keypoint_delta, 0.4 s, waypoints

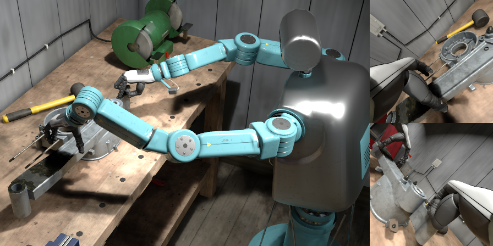R -188 1029 1460, -57 81 -11, -80 -58 -15, 0, tips 21 44 80, 17 51 125, 6 43 74. L -318 1008 1183, 0 100 0, 90 0 -44, 88, tips 15 5 125, 24 -98 126, 7 -98 126. Camera 1142, 2 61 79, 100 -3 0

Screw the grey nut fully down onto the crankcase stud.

R498508499502502501502502501t500500500i500498499m500500500 L495505495496500502504500498t500500500i500500500m500500500
